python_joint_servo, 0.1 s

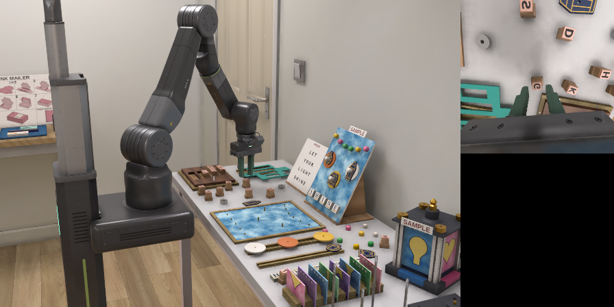R joints -32 41 102 0 36 -74, 451 168 56, 0 0 -100, -96 -28 0, 30. Torso joints 463. Base. Camera -216 -1478 653, 33 90 -28, 94 -35 -1
arm.servo_j([-0.558, 0.719, 1.787, 0.002, 0.632, -1.295])
arm.gripper.move(0.030)
torso.move(0.463)
base.move(0.000, 0.000, 0.000)

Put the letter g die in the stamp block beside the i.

arm.servo_j([-0.559, 0.727, 1.788, 0.001, 0.623, -1.295])
